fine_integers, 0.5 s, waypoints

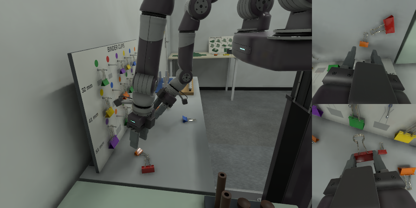R 478 -54 63, 63 22 -75, 45 -88 12, 50. L 487 174 64, 20 -7 -98, 32 95 0, 48. Base. Camera 310 678 425, 19 -90 -39, -98 -19 -5
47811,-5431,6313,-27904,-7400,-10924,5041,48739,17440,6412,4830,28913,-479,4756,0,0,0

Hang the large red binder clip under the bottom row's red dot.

52749,-7408,6073,-27527,-178,-15047,4012,48813,17473,6459,4868,28866,-499,4756,-1,-4,-1
